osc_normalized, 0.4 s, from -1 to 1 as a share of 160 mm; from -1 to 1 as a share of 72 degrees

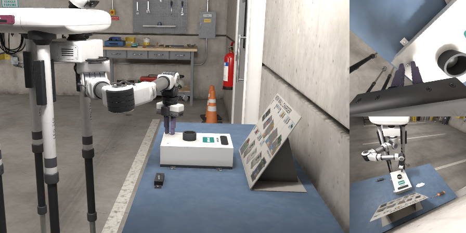R 546 81 102, 0 1 -100, 95 -31 0, 18. Base. Camera 1006 -1517 584, -26 94 -24, 96 27 1

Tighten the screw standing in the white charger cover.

[0.000, 0.000, 0.000, 0.000, 0.000, 0.000, 1.00, 0.000, 0.000, 0.000]
